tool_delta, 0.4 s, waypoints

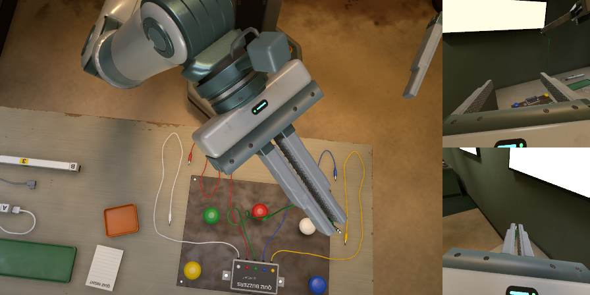R 119 409 38, 58 43 -69, -76 1 -65, 7. L 361 523 216, -42 19 -89, -91 -9 41, 128. Base. Camera 1784, 0 96 28, 100 0 0

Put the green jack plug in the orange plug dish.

R500608491487501506493 L500500500500500500500 B500500500
